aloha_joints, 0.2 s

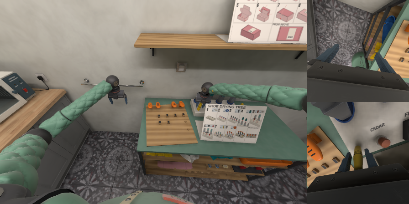R joints 82 49 -109 85 -94 65 -132, 836 -375 926, 0 -1 -100, -17 -99 1, 41. L joints 39 45 -41 102 58 -103 42, 760 329 1005, 0 0 -100, 6 -100 0, 110. Torso joints 869. Base. Camera 148 5 1631, 71 5 -70, 6 -100 0
[0.681, 0.785, -0.714, 1.782, 1.013, -1.797, 0.725, 1.00, 1.434, 0.848, -1.896, 1.492, -1.646, 1.140, -2.297, 0.37, 0.869, 0.000, 0.000, 0.000]

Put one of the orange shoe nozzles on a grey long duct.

[0.681, 0.786, -0.713, 1.784, 1.013, -1.797, 0.726, 1.00, 1.445, 0.855, -1.893, 1.503, -1.644, 1.151, -2.294, 0.37, 0.869, 0.000, 0.000, 0.000]
